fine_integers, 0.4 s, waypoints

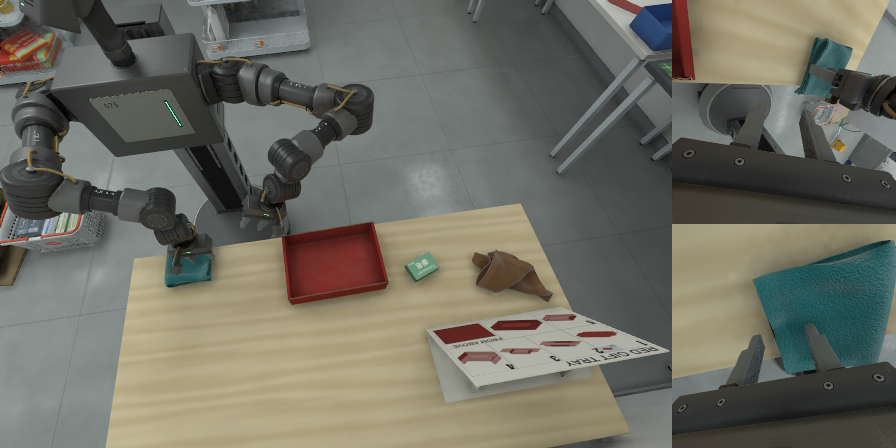R 471 60 47, 0 -3 -100, -1 -100 3, 50. L 441 248 160, 0 -57 -82, 0 -82 57, 40. Base. Camera 904 444 995, -45 5 -89, 16 99 -2
47064,5968,4747,31161,-206,-75,5030,44086,24779,16001,25336,-18,-25,4033,0,0,0

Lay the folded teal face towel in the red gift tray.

46920,7522,5088,32759,-205,-41,5030,44080,24793,15997,25338,-17,-23,4033,0,0,-3
